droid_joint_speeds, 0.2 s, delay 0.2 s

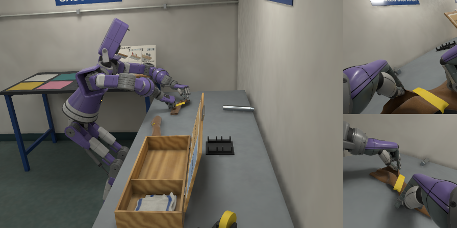R joints 133 39 -121 118 -143 41 -71, 525 -23 871, 1 38 -92, 99 12 6, 0, tips 9 58 118, 19 38 120, 6 48 65, -10 43 56. L joints 103 45 -86 102 20 -27 75, 637 42 909, 38 -41 -83, -80 31 -52, 0, tips 13 -41 125, 17 -52 126, 6 -45 63, -10 -43 56. Torso joints 361. Base. Camera 795 -2041 1628, -12 92 -37, 99 11 -6

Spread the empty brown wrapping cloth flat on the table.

[0.00, 0.00, 0.00, 0.00, 0.00, 0.00, 0.00, 1.00, 0.000, 0.000, 0.000, 0.000, 0.000, 0.000, 0.000, 0.000, 0.000, 0.000, 0.000, 0.000, 0.01, -0.01, -0.01, -0.04, 0.02, 0.03, -0.02, 1.00, 0.000, 0.000, 0.000, 0.000, 0.000, 0.000, 0.000, 0.000, 0.000, 0.000, 0.000, 0.000, 0.000, 0.000, 0.000, 0.00]
